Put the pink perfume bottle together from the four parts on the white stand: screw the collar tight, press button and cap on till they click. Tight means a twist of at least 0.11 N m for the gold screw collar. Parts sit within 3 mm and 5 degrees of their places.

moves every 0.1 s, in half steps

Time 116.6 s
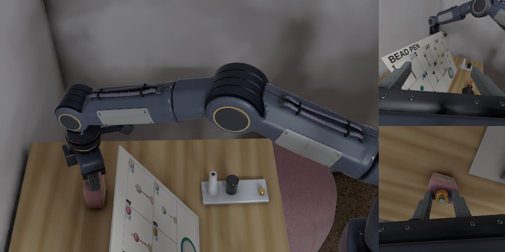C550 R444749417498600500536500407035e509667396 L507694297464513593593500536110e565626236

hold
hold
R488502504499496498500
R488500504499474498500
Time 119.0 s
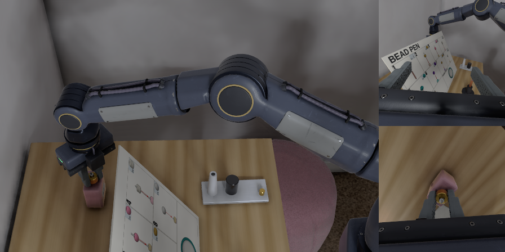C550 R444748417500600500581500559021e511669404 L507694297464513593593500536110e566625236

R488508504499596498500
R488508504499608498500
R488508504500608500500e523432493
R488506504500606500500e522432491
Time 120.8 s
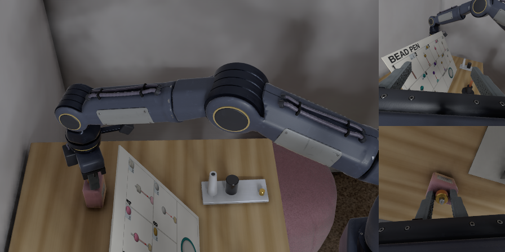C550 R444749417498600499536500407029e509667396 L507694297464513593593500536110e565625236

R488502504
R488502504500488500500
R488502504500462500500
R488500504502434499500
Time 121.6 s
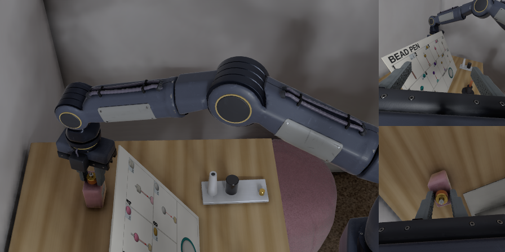C550 R444749417499600499595500468029e510667401 L507694297464513593593500536110e565625236

R488502502502394499500
R488504504502394499500
R488502504500390500500
R488502504500402500500
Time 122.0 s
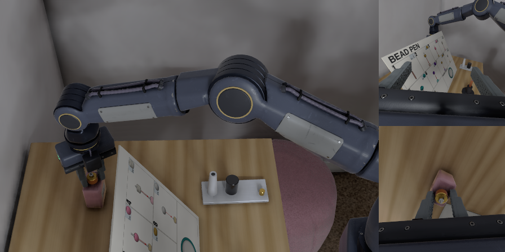C550 R444749417500600499588500547029e510669404 L507694297464513593593500536110e565625236

R487502505500424500500
R488502504500450500484
R488502502500476500500
hold
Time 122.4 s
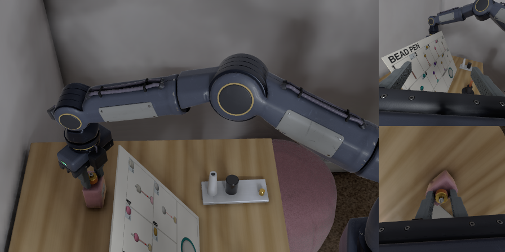C550 R444748417500600499562500578029e511669405 L507694297464513593593500536110e565625236

hold
hold
hold
R488504504500512500500
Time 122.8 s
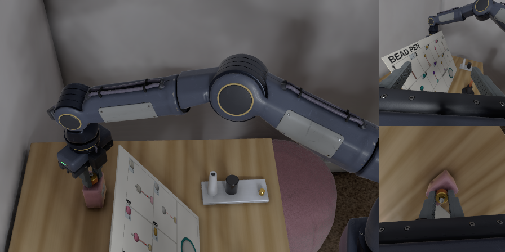C550 R444748417500600499563500577021e511669405 L507694297464513593593500536110e565625236

R488504504500536500500
R488506504499562498490
R488508504499584498500
R488510504500600500500
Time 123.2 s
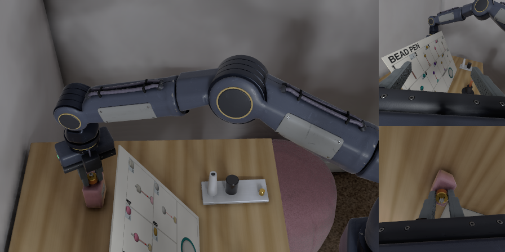C550 R444748417500600499593500536021e510669404 L507694297464513593593500536110e565625236

R489510506500602500500
R489512506499604498500e521438493
R489512506499606498500
R489514506499604498500
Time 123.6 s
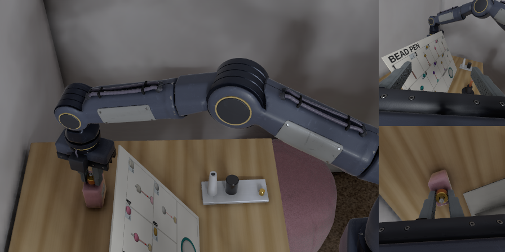C550 R444749417499600499591501459021e510668400 L507694297464513593593500536110e565626236

R489518506499606498500
R491520505499598498500
R491520505499582498500
R491520505499566498500
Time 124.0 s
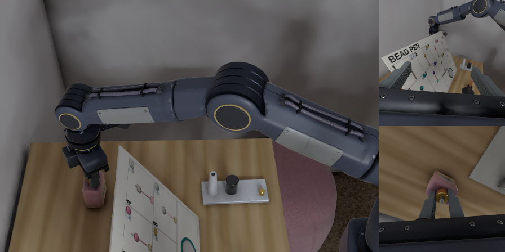C550 R444749417498600499546500411021e509667398 L507694297464513593593500536110e565626236

R491520505499552498500
R491520505499544498500
R491520505499542498500
R491520505499538498500
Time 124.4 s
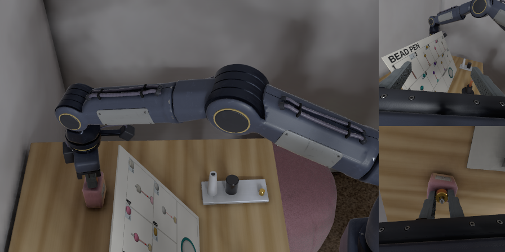C550 R444749417498600500514500401021e509667396 L507694297464513593593500536110e565626236

R491520505499538498500
R491520505499530498500
hold
R491520505501506497500
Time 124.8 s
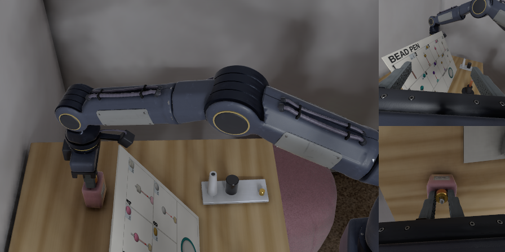C550 R444749417497600500498500400021e508667395 L507694297464513593593500536110e565626236

hold
hold
R493514504
R492508502499500498515
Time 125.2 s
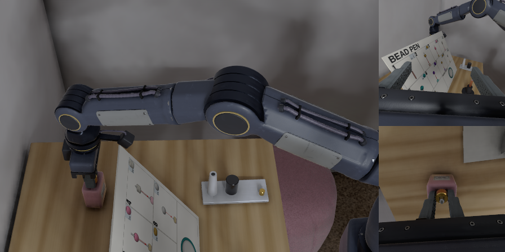C550 R444749417498600500497500400021e508667395 L507694297464513593593500536110e565626236

R492508502499500498512
hold
hold
hold
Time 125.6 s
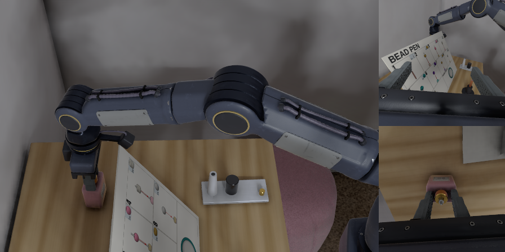C550 R444749417498600500497500400033e508667395 L507694297464513593593500536110e565626236

R491506505
R491502505
R491484505
R495462507500502500489
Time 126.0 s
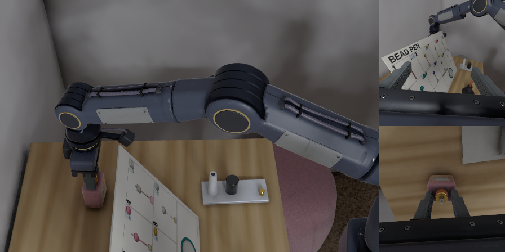C550 R444746417498600500497500400026e509666395 L507694297464513593593500536110e566626236

R515452521500508500500
R542456534499516498500
R567472547499536498500e569378507
R584486553501556497500e575382506
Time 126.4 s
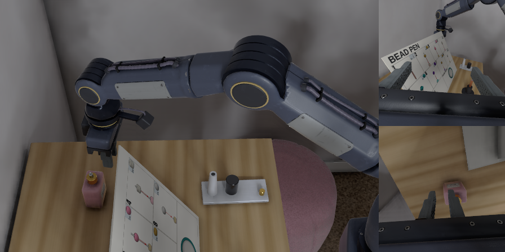C550 R457738425498600500477499403022e515652396 L507694297464513593593500536110e566625236

R593496549501570497500e580390506
R599500539500576500500e582396503
R605502529500580500500
R607502519498578496500
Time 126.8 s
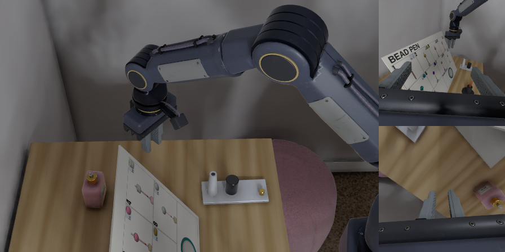C550 R477738432497600501433499426022e525638396 L507694297464513593593500536110e565626236

R610502513490578489500
R608502505479578486500
R606500497467576488500
R606498492456578489500
